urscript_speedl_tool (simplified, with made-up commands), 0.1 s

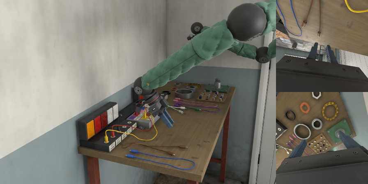R 418 349 1949, 0 100 0, 74 0 67, 110. L 130 494 1101, 56 82 -14, 28 -3 96, 28. Camera 604, -1 30 96, 100 3 0

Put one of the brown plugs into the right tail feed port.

right: speedl(in_tool([0.000, -0.001, 0.000, 0.00, 0.00, 0.00]), a=5)
right: rq_move(0)
left: speedl(in_tool([0.050, -0.032, 0.153, 0.08, -0.46, -0.03]), a=5)
left: rq_move(190)
